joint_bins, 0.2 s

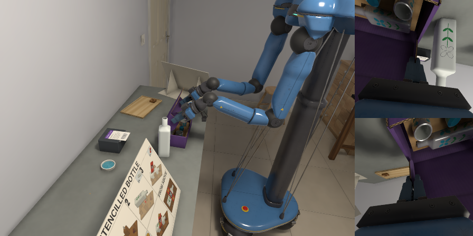R joints -32 7 98 -29 -66 42, 585 -12 163, 75 -5 -66, 10 99 4, 9. L joints 0 -1 109 -1 -57 3, 593 217 167, 77 1 -64, -4 100 -2, 2. Torso joints 733. Base. Camera 430 1205 773, 13 -85 -51, -98 -18 5

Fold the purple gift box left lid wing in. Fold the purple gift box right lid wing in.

120 114 123 94 159 163 25 128 110 124 126 177 131 0 128 128 128 128
